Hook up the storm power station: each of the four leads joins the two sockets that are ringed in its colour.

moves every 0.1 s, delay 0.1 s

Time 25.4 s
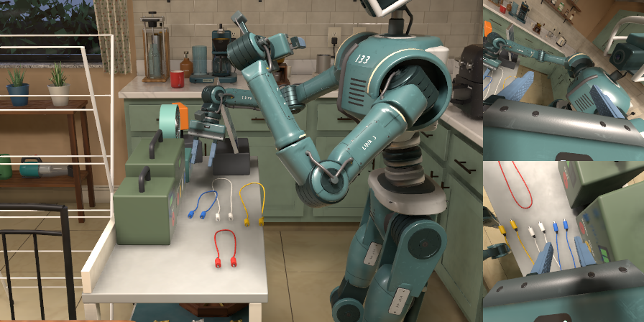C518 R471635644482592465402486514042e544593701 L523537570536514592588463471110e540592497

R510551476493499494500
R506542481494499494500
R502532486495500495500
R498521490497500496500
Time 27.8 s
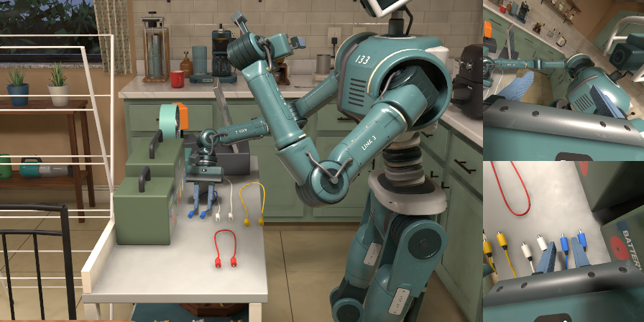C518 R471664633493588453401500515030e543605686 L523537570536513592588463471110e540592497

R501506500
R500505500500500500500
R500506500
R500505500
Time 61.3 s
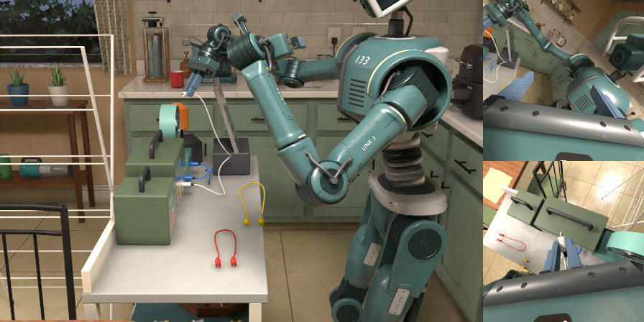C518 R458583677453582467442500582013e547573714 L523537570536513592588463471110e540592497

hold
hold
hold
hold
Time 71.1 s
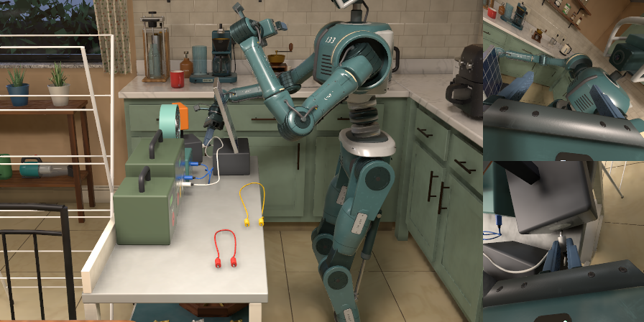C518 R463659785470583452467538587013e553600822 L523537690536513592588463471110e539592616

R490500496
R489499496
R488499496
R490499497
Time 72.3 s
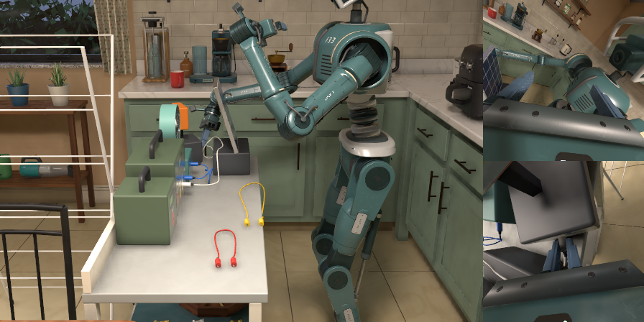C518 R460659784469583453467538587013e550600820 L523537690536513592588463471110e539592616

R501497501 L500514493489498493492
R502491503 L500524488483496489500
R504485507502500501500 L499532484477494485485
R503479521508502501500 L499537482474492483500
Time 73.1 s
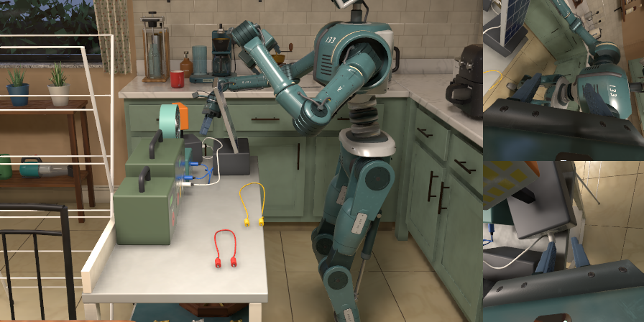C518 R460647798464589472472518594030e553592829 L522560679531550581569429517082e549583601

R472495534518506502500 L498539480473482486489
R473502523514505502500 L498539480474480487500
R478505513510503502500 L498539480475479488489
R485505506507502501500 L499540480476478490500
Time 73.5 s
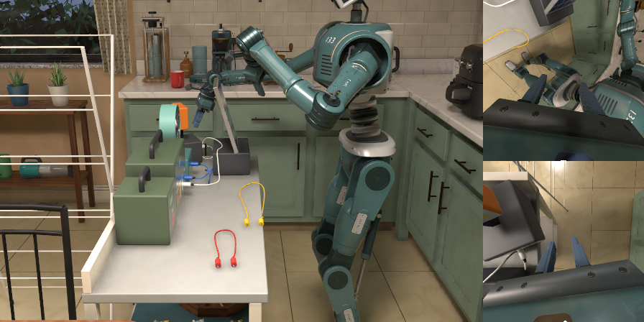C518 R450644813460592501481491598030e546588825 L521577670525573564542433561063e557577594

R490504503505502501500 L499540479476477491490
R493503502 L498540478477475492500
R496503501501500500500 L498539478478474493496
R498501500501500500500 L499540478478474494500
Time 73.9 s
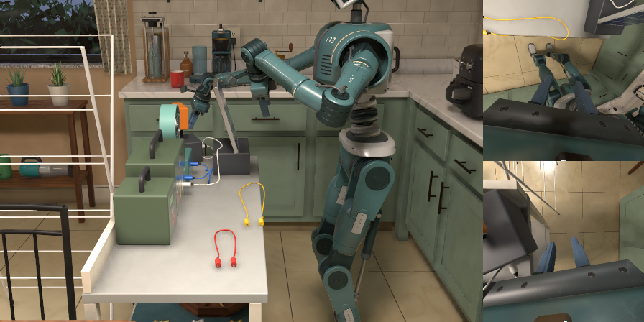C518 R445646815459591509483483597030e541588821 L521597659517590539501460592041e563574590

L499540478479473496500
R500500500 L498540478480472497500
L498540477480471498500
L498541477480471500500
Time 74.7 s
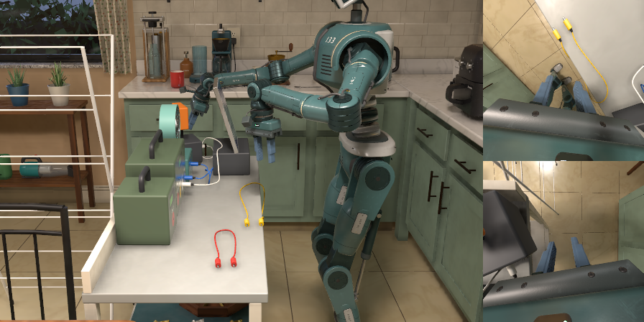C518 R445646815459591509483482597030e541588821 L519633639507599491425511565041e567580590

L499540476482471508500
L499540476482472510500
L499539477483473511500
L499533482486478510500
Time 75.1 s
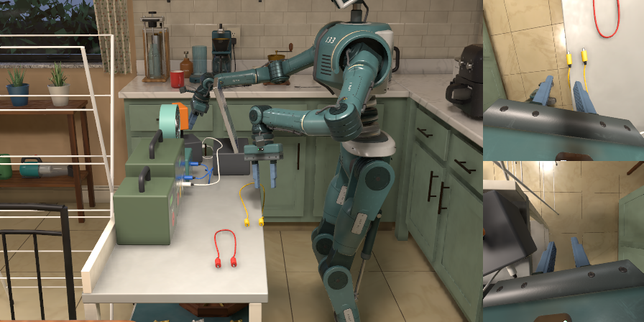C518 R445646815459591509483482597030e541588821 L519650629503594467404512525041e568588593

L499525486490483509500
L499516490493489507500
L499510494495493504500
L500506496497496502500
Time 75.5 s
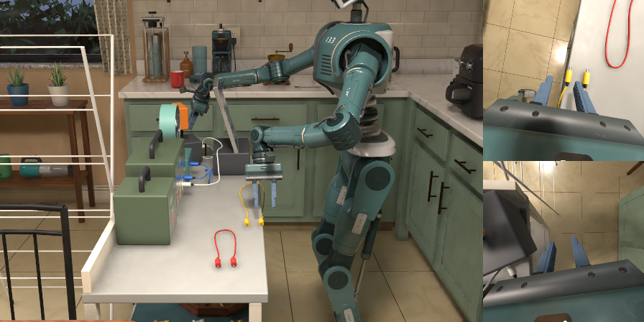C518 R445646815459591509483482597030e541588821 L518660623501589455400502501041e568593596

L500504498499498501500
hold
hold
hold
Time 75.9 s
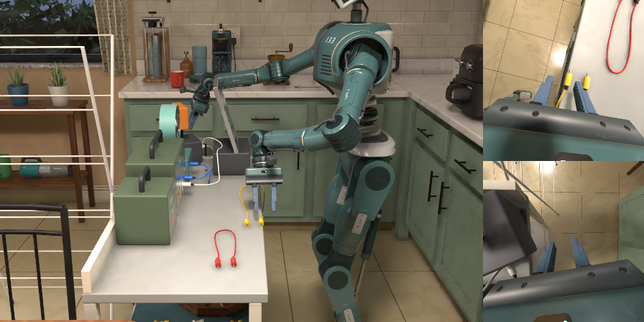C518 R445646815459591509483482597030e541588821 L518661623501588453400500498041e568593596

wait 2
L496502497500501501495
L493505494499501501491
L493505494499501500500
L494504496500502500500
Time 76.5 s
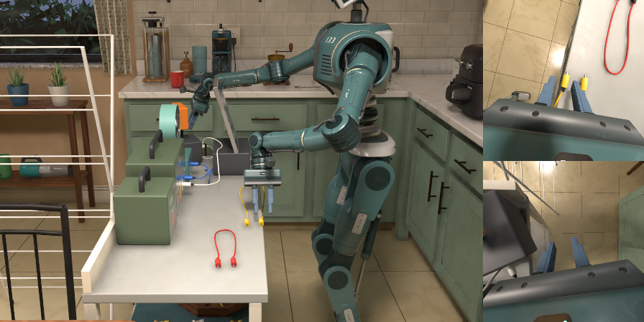C518 R445646815459591509483482597030e541588821 L516663621500588453400500500032e568593596

L495503497
L497502497
hold
hold
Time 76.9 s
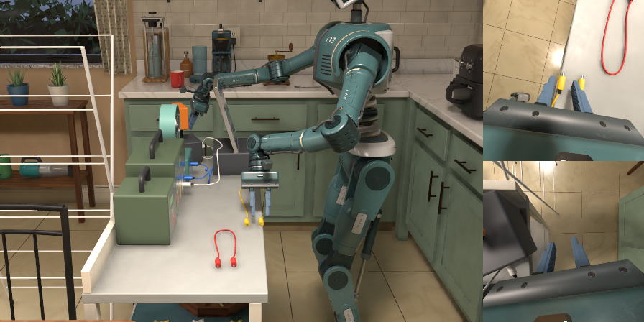C518 R445646815459591509483482597030e541588821 L514664620499588453400500501032e567593596

hold
L500501500
L500503500
L500505500
L500505500
L501505500
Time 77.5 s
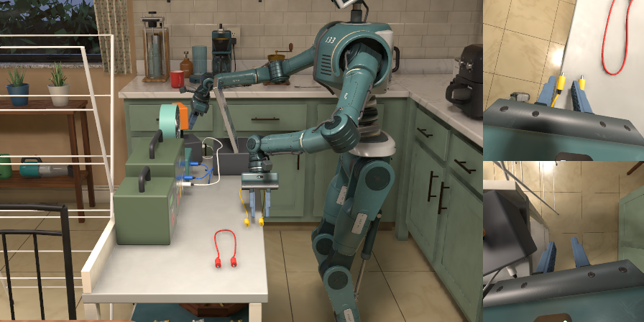C518 R445646815459591509483482597030e541588821 L514665620499588453400500501032e567594597

L501505500
L500505500
L500505500
L500505500
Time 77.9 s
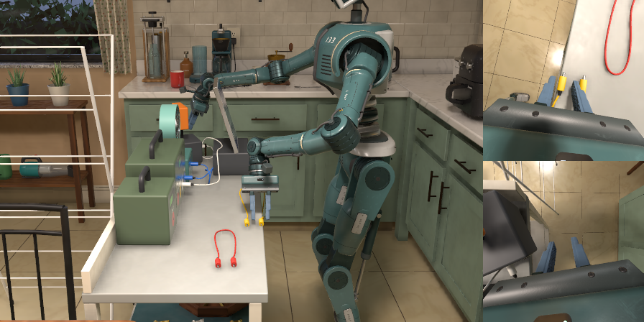C518 R445646815459591509483482597030e541588821 L514667620499588453400500501032e567595597

L500505500
L500505500
L500505500
L500505500
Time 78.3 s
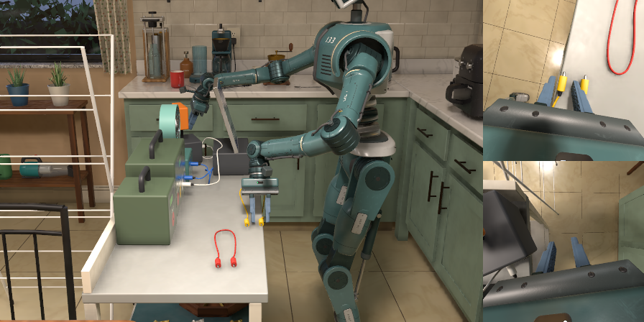C518 R445646815459591509483482597030e541588821 L514669620499588453400500501031e567596598

L500500500
hold
hold
hold
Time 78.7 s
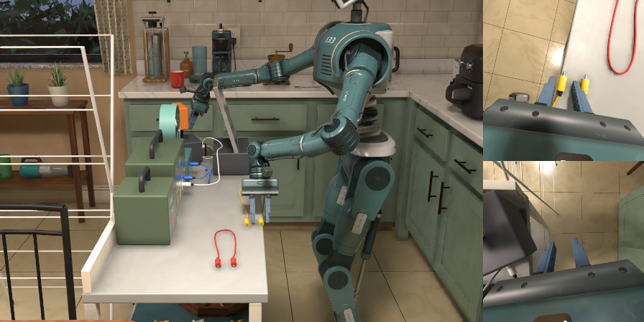C518 R445646815459591509483482597030e541588821 L514669620499588453400500501031e567596598

hold
hold
L500500500500500500468
hold
hold
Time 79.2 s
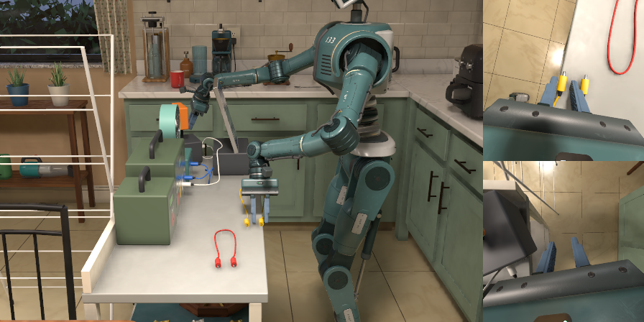C518 R445646815459591509483482597030e541588821 L514669620499588453400500501021e567596598

hold
hold
hold
hold
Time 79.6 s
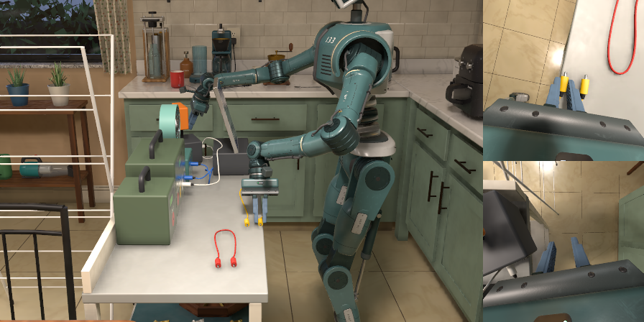C518 R445646815459591509483482597030e541588821 L514669620499588453400500501013e567596598

hold
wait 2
L500491500501501499500
L498480502501503499500
L489471509504512499500
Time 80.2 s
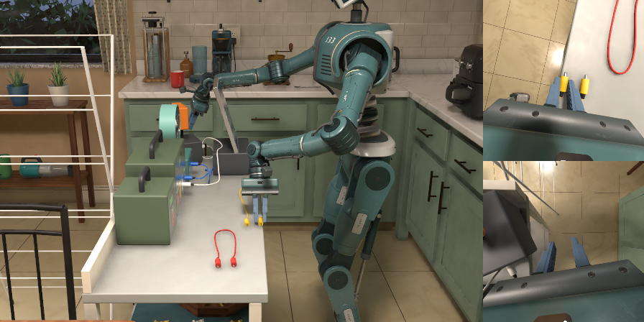C518 R444646815459591509483482597030e541588821 L514667620499588453400500502013e567594597

L479466517507521499500
L471466523508527498500
L467470526507530499500
L465475528506532500500
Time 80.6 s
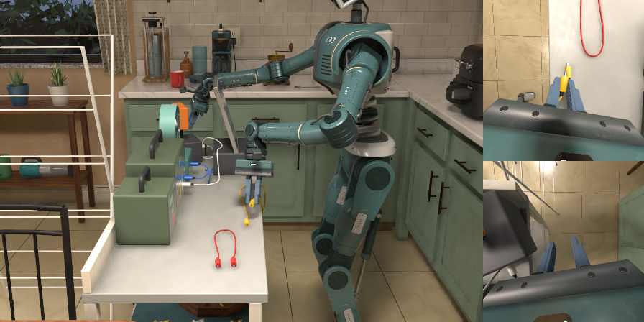C518 R445646815459591509483482597030e541588821 L505653628488592464406501534013e564589595

L465479529505532501500
L465487529503532502500
L465497529501533503500
L466508529500533503500
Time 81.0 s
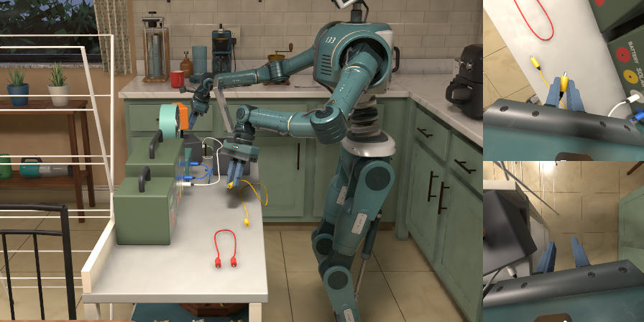C518 R445646815459591509483482597030e541588821 L491645639474594477428497570013e558588598

L467516528499532504500
L468522526498531505500
L471524524497529506500e487507514
L478520519497523506500
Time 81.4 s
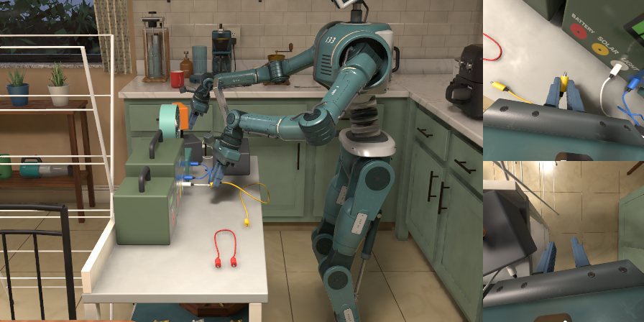C518 R445646815459591509483482597030e541588821 L477651651462592491469496595013e552591604

L484515514497516504500
L490511509498511503500
L493507506499507502500
L496504503499504501500
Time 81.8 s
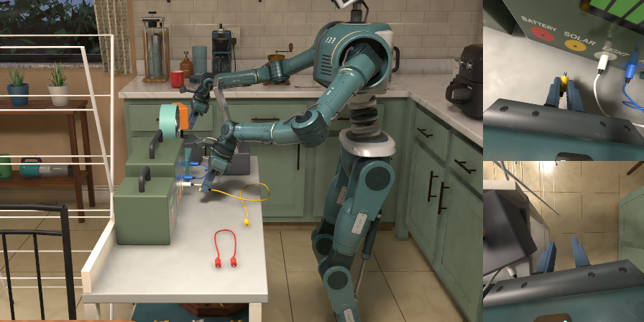C518 R445646815459591509483482597030e541588821 L469658658454589499498500600013e548594609

L497502502500503501500
hold
L500501500500500500500
hold
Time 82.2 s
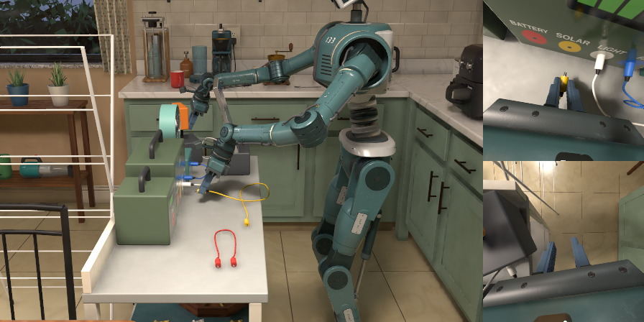C518 R445646815459591509483482597030e541588821 L468659659453588500501500600013e548594609

hold
hold
L492499499
L483499498
L478499498
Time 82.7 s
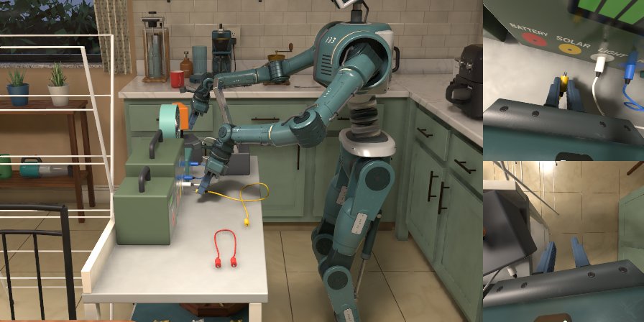C518 R445646815459591509483482597030e541588821 L464659659453588500501500600013e546594611

L478499498
L483500499
L487500499500501501500
L490500500
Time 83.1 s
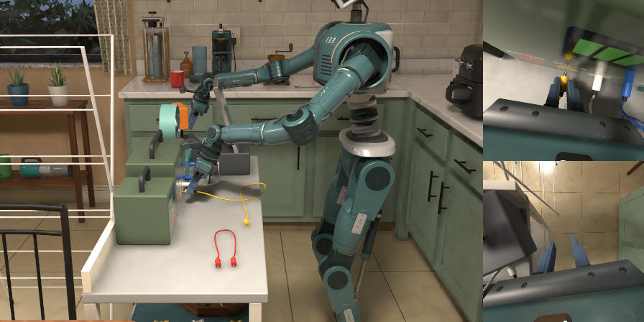C518 R445646815459591509483482597030e541588821 L457659658453588500502500600013e542594615

L490500500
L488499500
L486500499
L488500499
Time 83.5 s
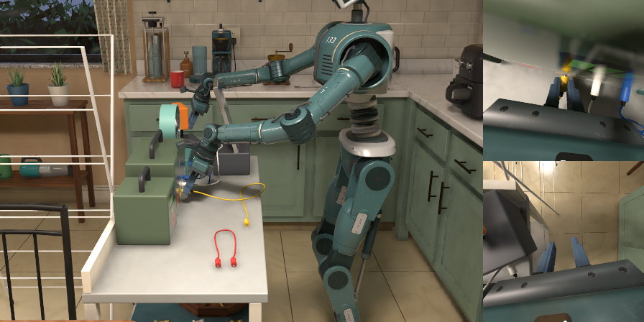C518 R445645815459591509483482597030e541588821 L454659658454589501502500600013e540594617

hold
hold
L497500499
L501500499
L502500499
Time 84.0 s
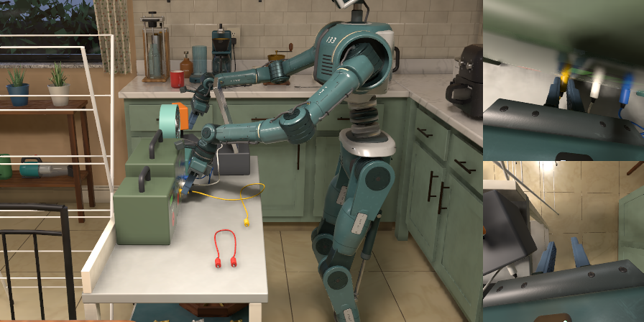C518 R445646815459591509483482597030e541588821 L454659658453588501502500600013e541594616

hold
hold
L500500500
hold
hold
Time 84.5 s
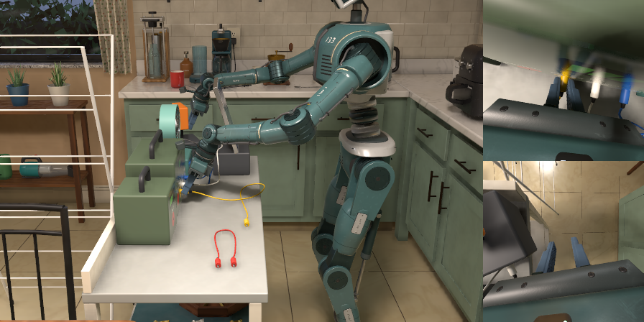C518 R445646815459591509483482597030e541588821 L454659658452588501502500600013e541594616

hold
L501500500500500500516
hold
hold
hold
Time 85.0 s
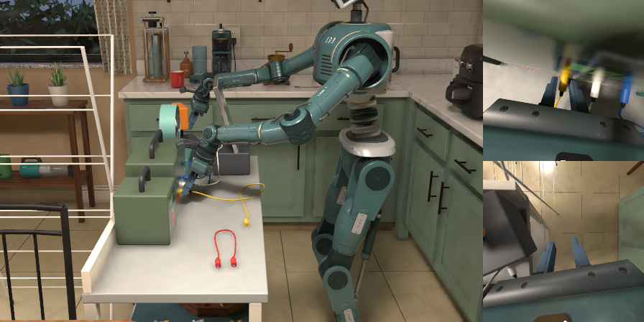C518 R445646815459591509483482597030e541588821 L454659658452588501502500600029e541594616

L502496499
L506488498500499499500
L513480495501494498503
L523477488504484496500
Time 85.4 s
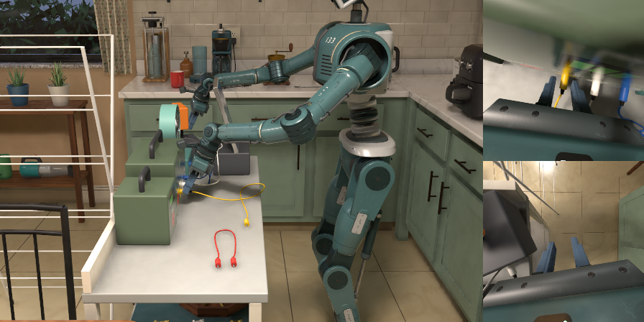C518 R445646815459591509483482597030e541588821 L456655658453588500500500600030e542592613

L531479480505475494503
L535486475505470493500
L537493473505468493503
L538498472504467493500
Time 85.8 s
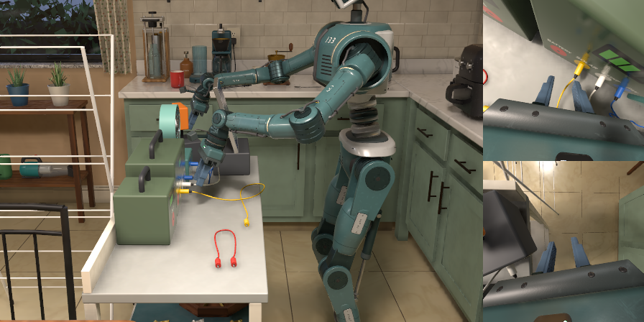C518 R445646815459591509483482597030e541588821 L467648650461592492469495595036e547590607

L537501472502466494500
L536504473500466495500
L535508474499466496500
L534513474498467497500
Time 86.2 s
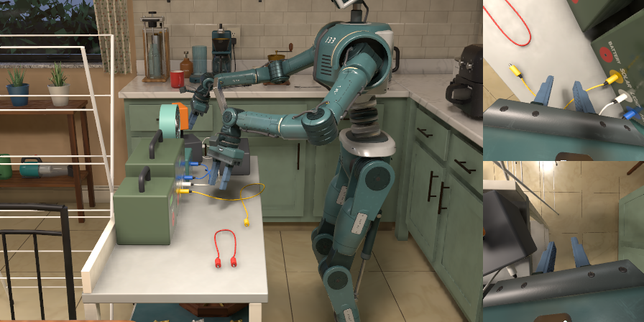C518 R445646815459591509483482597030e541588821 L485649637477595478422496563039e556590600

L533517475496467498503
L532520477494467498500
L528520480494471499500
L522517484494477500500
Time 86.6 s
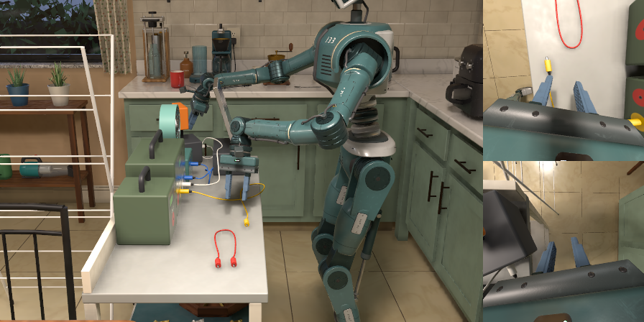C518 R445646815459591509483482597030e541588821 L499656626494594465402500519042e562593599

L516512488495483500500
L510508493497489500500
L506505496498493500500
L504503497498496500500
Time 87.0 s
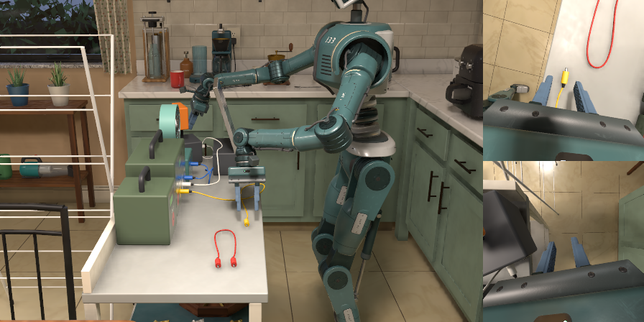C518 R445646815459591509483482597030e541588821 L506661621502591459400500496042e563595599

L502502498499498500500
hold
hold
hold
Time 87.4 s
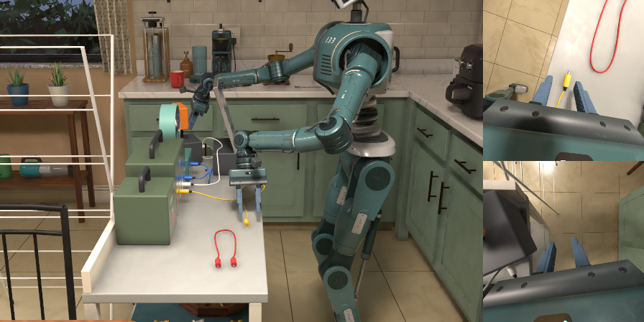C518 R445646815459591509483482597030e541588821 L506662621503591458400500493042e563595599

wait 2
L498503498500501500494
L495505497500501500490
L494505497500501500500
L495504497
L496503498499501501500
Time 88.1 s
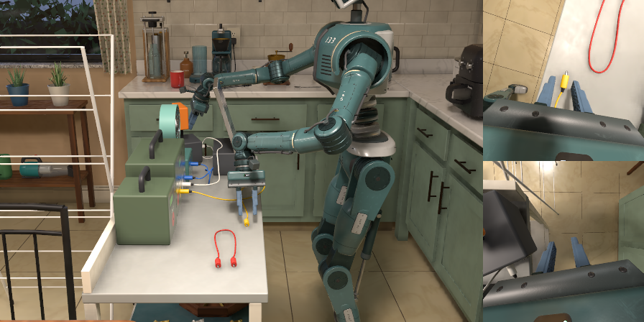C518 R445646815459591509483482597030e541588821 L504663620503591458400500494032e563596600

L497502498
L499501499500501500500
hold
hold
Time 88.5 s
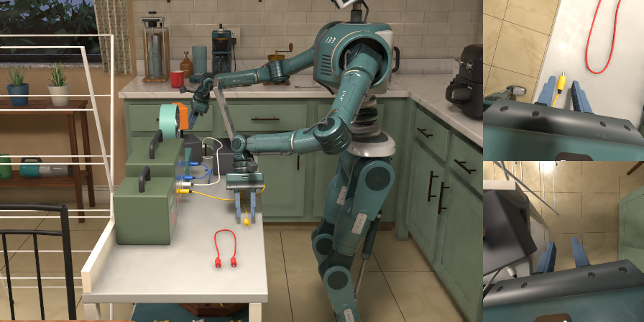C518 R445646815459591509483482597030e541588821 L503664619502591458400500496032e562596600

L500506500e497499501
L499511500
L499511500
L500510500
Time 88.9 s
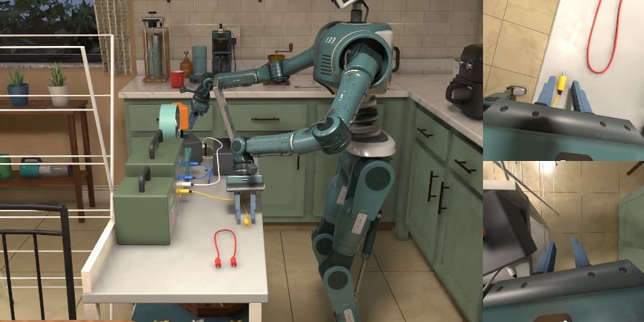C518 R445646815459591509483482597030e541588821 L503667619502591458400500496032e562596601

L500508500500499500500
L500506500
hold
hold
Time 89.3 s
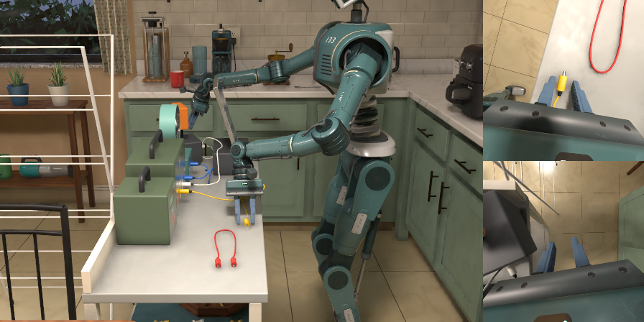C518 R445646815459591509483482597030e541588821 L503669619502590457400500495031e562597602

L500503500501501500469
hold
L500503500500500499500
hold
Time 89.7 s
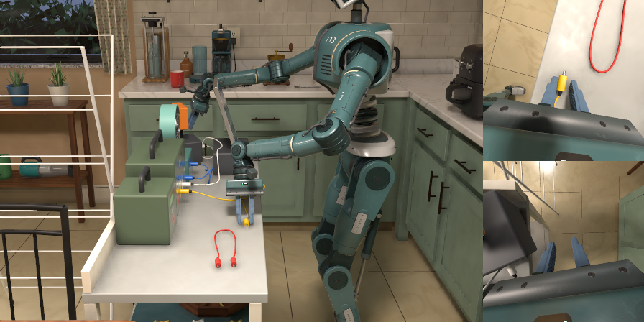C518 R445646815459591509483482597030e541588821 L503669619501591458400499496019e562597601

hold
hold
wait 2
L502493500501501500500
L502481504501503500500
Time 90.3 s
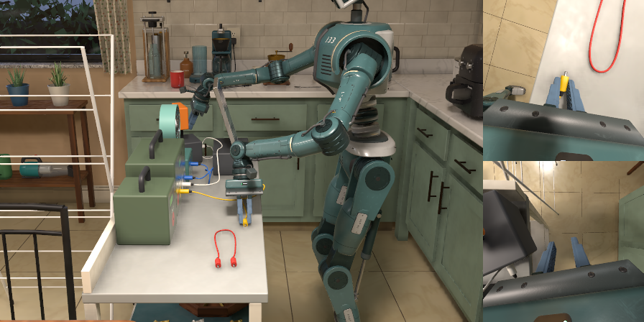C518 R445646815459591509483482597030e541588821 L503669619502591458400500495013e562597601

L503467517503507500500
L506461533506512499500
L508462544508516499500
L509467551508517500500
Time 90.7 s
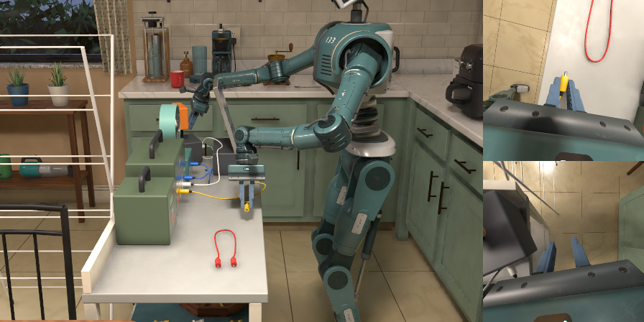C518 R445646815459591509483482597030e541588821 L505657627498593462400500506013e562593599

L509472556508518501500
L510477558508519501500
L510481559508520502500
L510485561507520502500e477505519
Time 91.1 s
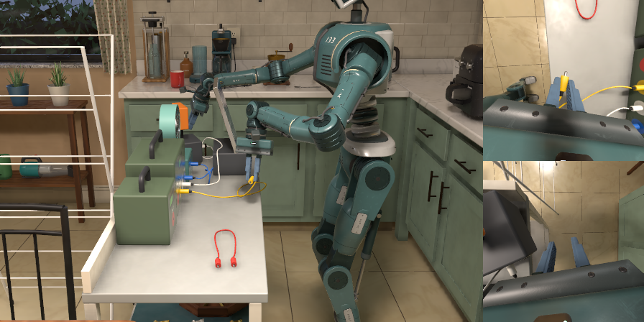C518 R445646815459591509483482597030e541588821 L510643653487596477407496536013e557596603

L511489562506519503500e472503523
L511492562505519503500e469500526
L511496563505519503500e468500531
L511499563504519504500e468499536
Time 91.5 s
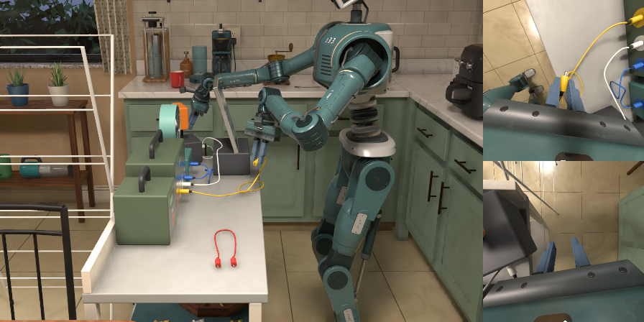C518 R445646815459591509483482597030e541588821 L515639680478597490422488561013e543596615

L511502563503519505500e473504541
L511505563503519505500e473500544
L510509562502519505500e477500547
L509512561501519506500e484504549
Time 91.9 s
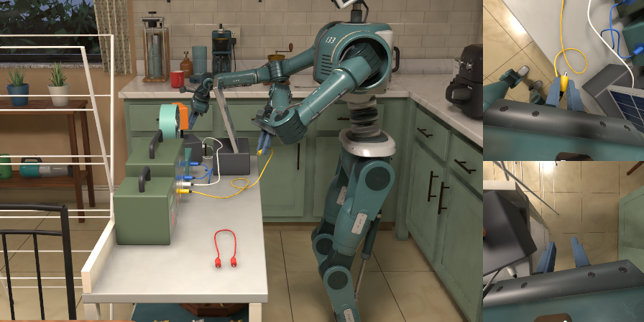C518 R445646815459591509483482597030e541588821 L520640708470595502444480580013e532597635

L508516561501519506500
L506520560501519506500
L504525557500519507500
L502528553500518507500
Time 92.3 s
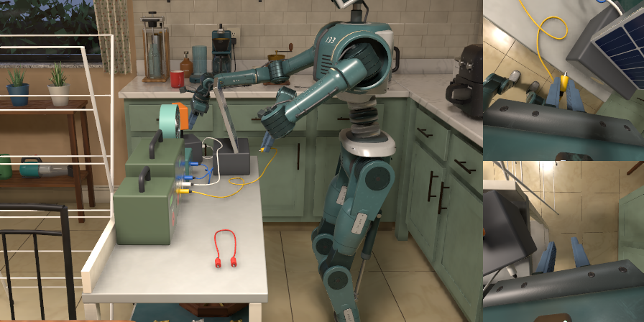C518 R445646815459591509483482597030e541588821 L523648734463592512471476593013e529600656

L500525543500514506500
L499520532500511505500
L499514521500507503500
L499509513500504502500
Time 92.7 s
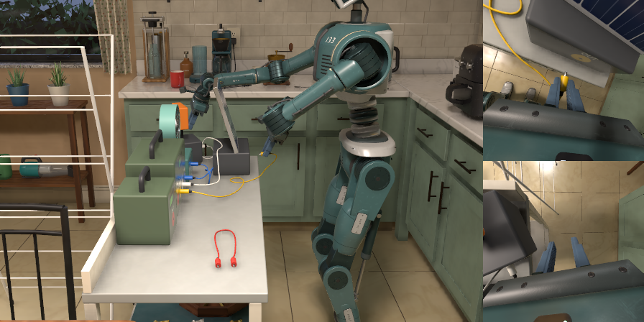C518 R445646815459591509483482597030e541588821 L523658752458589519492476597013e532602669

L499505508500503501500
L500503505500502501500
L500502502
L500501500
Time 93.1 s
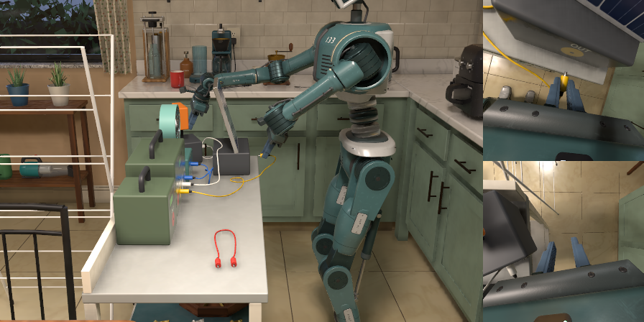C518 R445646815459591509483482597030e541588821 L523660755457588520496476597013e532602670

hold
hold
hold
L493499499e495494499
L485497499500501500500e493492498
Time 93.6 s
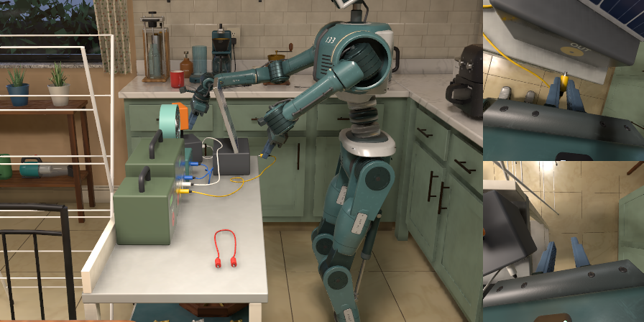C518 R445646815459591509483482597030e541588821 L522660755457588520496476597013e531601670

L482497499500502500500
L483498499500502500500
L486498500
L489499500
